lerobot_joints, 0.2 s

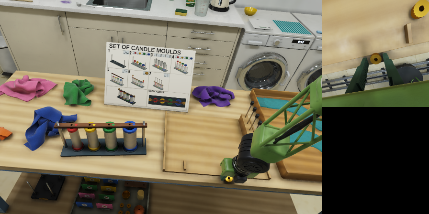R joints 8 33 131 -48 7 71, 682 -109 13, 17 -11 -98, -54 -84 0, 39. Torso joints 570. Base. Camera 475 374 760, 60 -41 -68, -50 -86 8
{"j1.pos": 8.1, "j2.pos": 33.4, "j3.pos": 131.1, "j4.pos": -47.6, "j5.pos": 6.8, "j6.pos": 71.4, "grip.pos": 37, "t1.pos": 570.0, "forward.pos": 0.0, "left.pos": 0.0, "turn_left.pos": 0.0}

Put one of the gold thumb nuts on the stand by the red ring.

{"j1.pos": 8.2, "j2.pos": 34.0, "j3.pos": 131.2, "j4.pos": -51.5, "j5.pos": 6.4, "j6.pos": 75.2, "grip.pos": 37, "t1.pos": 570.1, "forward.pos": 0.0, "left.pos": 0.0, "turn_left.pos": 0.0}
